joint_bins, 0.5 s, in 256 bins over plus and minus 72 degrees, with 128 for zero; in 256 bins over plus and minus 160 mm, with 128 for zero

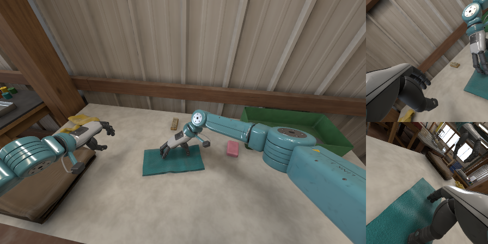R joints 73 13 -86 53 108 -55 -66, 536 -10 29, 0 3 -100, -5 100 3, 96, tips 19 -8 122, 21 106 124, 5 107 125. L joints 30 61 -32 124 32 -46 36, 519 243 177, 38 -14 -91, -86 31 -41, 38, tips 15 -21 125, 21 -73 125, 4 -73 125. Torso joints 317. Base. Head -5 42. Camera 148 -7 580, 74 -6 -67, -9 -100 0

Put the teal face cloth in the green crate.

129 128 128 128 128 126 130 255 126 124 128 128 128 128 128 128 128 128 128 128 128 128 128 128 99 128 128 128 128 128 128 128 128 128 128 128 128 128 128 128
